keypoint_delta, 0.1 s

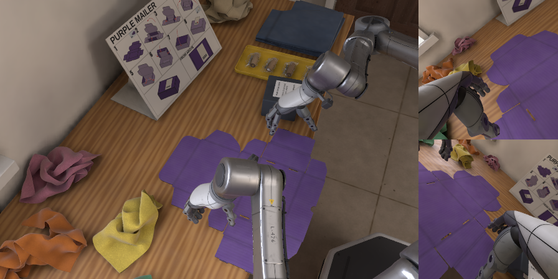R 240 983 853, 20 98 -9, -96 21 18, 104, tips 9 -10 133, 25 113 135, 7 112 136, -11 113 131. L 11 976 560, 24 97 -11, 88 -26 -41, 75, tips 11 -7 134, 25 -99 135, 6 -97 135, -11 -98 131. Base. Camera 1832, -1 77 64, 100 1 0

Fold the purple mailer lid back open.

R511497487504500516500499476t500500500i500500500m500500501r500500500 L462488548498498500515498492t501496500i500507500m500505500r500505500 B500500500
